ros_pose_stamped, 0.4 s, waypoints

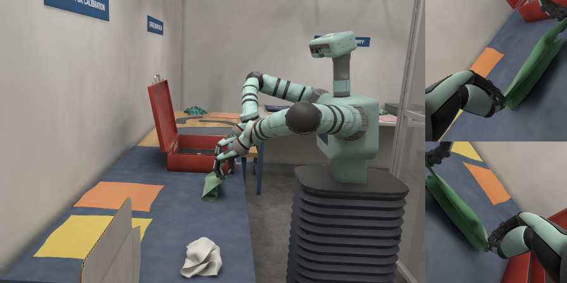R 484 -1 95, 4 1 -100, 98 20 4, 0, tips 13 37 102, 18 47 104, 4 45 104. L 479 192 90, 4 -1 -100, -99 15 -4, 0, tips 14 -36 103, 18 -47 104, 3 -46 104. Base. Camera 457 1514 528, 5 -97 -23, -100 -6 4
right_pose: {position: {x: 0.4835, y: -0.0011, z: 0.0946}, orientation: {x: 0.632, y: 0.774, z: 0.017, w: 0.015}}
right_gripper: {position: 0.0000}
right_thumb: {thumb_x: 0.0133, thumb_y: 0.0371, thumb_z: 0.1024}
right_index: {index_x: 0.0178, index_y: 0.0465, index_z: 0.1043}
right_middle: {middle_x: 0.0036, middle_y: 0.0452, middle_z: 0.1038}
left_pose: {position: {x: 0.4786, y: 0.1920, z: 0.0904}, orientation: {x: -0.651, y: 0.759, z: -0.016, w: 0.012}}
left_gripper: {position: 0.0000}
left_thumb: {thumb_x: 0.0137, thumb_y: -0.0364, thumb_z: 0.1027}
left_index: {index_x: 0.0183, index_y: -0.0469, index_z: 0.1044}
left_middle: {middle_x: 0.0035, middle_y: -0.0457, middle_z: 0.1039}
base: {forward: 0.0000, left: 0.0000, turn_left: 0.000}

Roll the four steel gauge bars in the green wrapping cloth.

right_pose: {position: {x: 0.4666, y: -0.0007, z: 0.0612}, orientation: {x: 0.627, y: 0.779, z: 0.022, w: 0.016}}
right_thumb: {thumb_x: 0.0142, thumb_y: 0.0415, thumb_z: 0.1007}
right_index: {index_x: 0.0171, index_y: 0.0424, index_z: 0.1031}
right_middle: {middle_x: 0.0036, middle_y: 0.0449, middle_z: 0.1033}
left_pose: {position: {x: 0.4628, y: 0.1921, z: 0.0615}, orientation: {x: -0.645, y: 0.764, z: -0.018, w: 0.017}}
left_thumb: {thumb_x: 0.0135, thumb_y: -0.0414, thumb_z: 0.1009}
left_index: {index_x: 0.0177, index_y: -0.0419, index_z: 0.1023}
left_middle: {middle_x: 0.0036, middle_y: -0.0444, middle_z: 0.1033}
base: {forward: -0.0002, left: -0.0001, turn_left: 0.000}
